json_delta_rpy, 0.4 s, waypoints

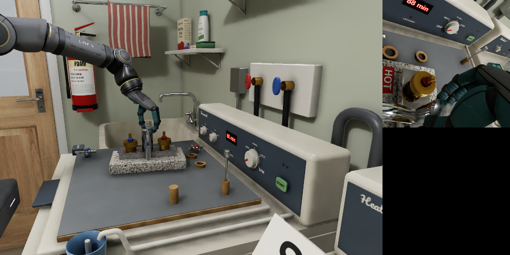R 539 165 131, -5 5 -100, 63 -77 -7, 24, tips 17 20 104, 20 56 105, 5 57 105. Base. Camera 414 -615 335, 31 92 -25, 95 -32 0

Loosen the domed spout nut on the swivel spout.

{"arm": {"position": {"x": -2.5, "y": -1.1, "z": 0.3}, "rotation": {"roll": 0.0, "pitch": 0.2, "yaw": 55.6}, "grip": 0.11, "thumb": {"thumb_x": -6.1, "thumb_y": 17.1, "thumb_z": -4.9}, "index": {"index_x": -0.9, "index_y": -6.3, "index_z": -0.9}, "middle": {"middle_x": 0.2, "middle_y": -8.2, "middle_z": -1.8}}, "base": {"forward": 0.0, "left": -0.1, "turn_left": 0.0}}
